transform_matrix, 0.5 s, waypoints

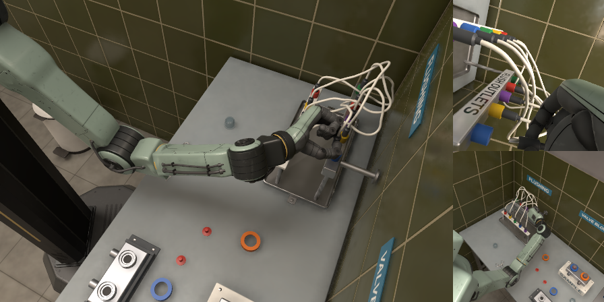R 824 -142 1114, 93 -16 -33, 22 97 13, 0, tips 20 42 127, 25 67 130, 8 54 76, -14 52 68. Base. Camera 521 -584 1770, 4 55 -83, 100 -7 0
matrix: -0.297 0.219 0.929 0.824 0.197 0.966 -0.165 -0.142 -0.934 0.134 -0.330 1.114; gripper: 0.000; thumb: 0.020 0.042 0.127; index: 0.025 0.067 0.130; middle: 0.008 0.054 0.076; ring: -0.014 0.052 0.068
base: 0.000 0.000 0.000

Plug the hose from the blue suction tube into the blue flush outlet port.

matrix: -0.295 0.221 0.930 0.839 0.195 0.966 -0.168 -0.143 -0.935 0.132 -0.328 1.098; thumb: 0.028 0.069 0.111; index: 0.031 0.041 0.111; middle: 0.008 0.053 0.077
